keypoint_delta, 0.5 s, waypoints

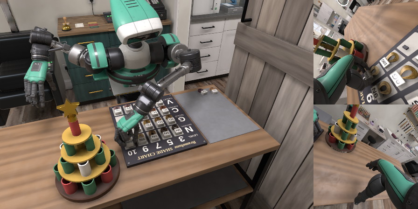R -437 480 708, 0 100 -1, -4 -1 -100, 96, tips 15 -12 123, 21 106 124, 4 106 125, -13 107 122, -28 104 102. L -108 602 577, 5 99 -16, 95 1 31, 23, tips 15 -27 124, 24 -66 125, 6 -65 125, -10 -43 56, -22 -42 51. Base. Camera 1503, 0 60 80, 100 0 0

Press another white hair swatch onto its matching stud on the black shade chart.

R500500500 L500508501487500495514500504t501493498i499503499m500503499r500500500l501501501 B500500500
